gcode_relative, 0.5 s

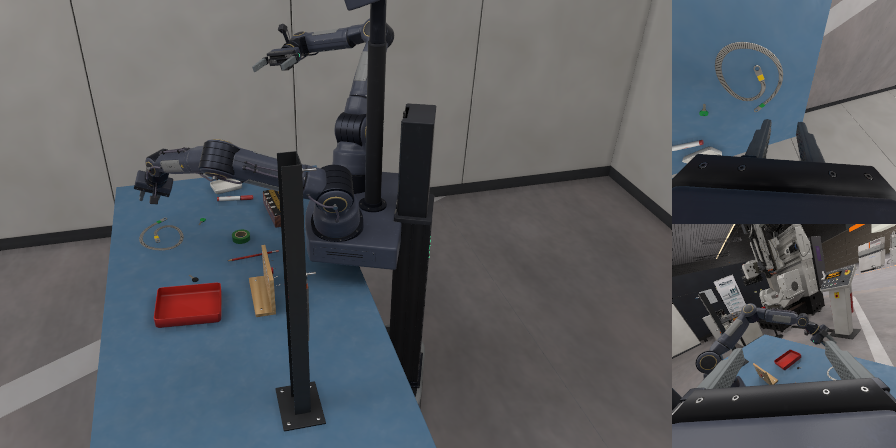R 371 -301 509, 29 95 -7, 93 -30 -22, 110. L 697 86 184, 46 -36 -81, 88 30 36, 34. Base. Camera -231 1813 1301, 15 -82 -55, -98 -17 0

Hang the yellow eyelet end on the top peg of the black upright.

T2 G91 G1 X22.9 Y-20.3 Z-110.4 A-10.9 B13.1 C7.9 S33.7
